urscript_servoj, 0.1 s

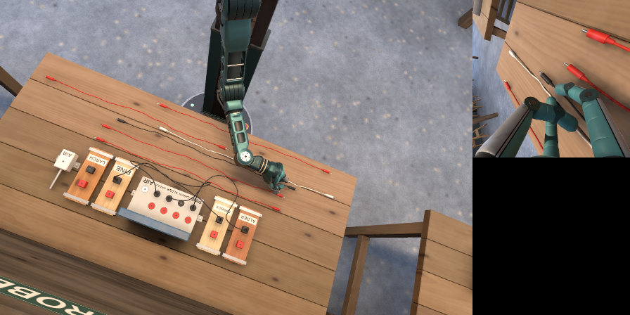R joints -33 12 69 89 -57 84, 379 411 36, -1 70 -72, 0 -72 -70, 24, tips 0 29 107, 14 8 152, -14 8 153. Torso joints 757. Base. Camera 728 119 1194, -31 5 -95, -34 93 16
servoj([-0.5843, 0.2144, 1.2089, 1.5451, -0.9864, 1.4629])
rq_move(213)
set_thumb([0.000, 0.029, 0.107])
set_index([0.014, 0.008, 0.152])
set_middle([-0.014, 0.008, 0.153])
set_torso([0.757])
set_base([0.000, 0.000, 0.0000])

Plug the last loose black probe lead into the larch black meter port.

servoj([-0.6076, 0.2347, 1.1677, 1.5609, -0.9631, 1.4376])
rq_move(214)
